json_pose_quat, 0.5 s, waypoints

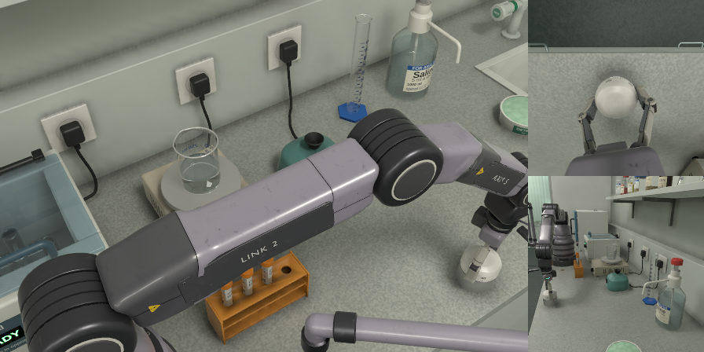R 375 -462 49, 0 0 -100, -87 50 -1, 61. Camera -221 -247 823, 67 17 -72, 23 -97 -2
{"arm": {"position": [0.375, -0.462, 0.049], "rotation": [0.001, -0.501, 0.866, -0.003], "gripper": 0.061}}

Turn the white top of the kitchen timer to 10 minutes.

{"arm": {"position": [0.375, -0.459, 0.038], "rotation": [0.000, -0.332, 0.943, 0.002], "gripper": 0.048}}
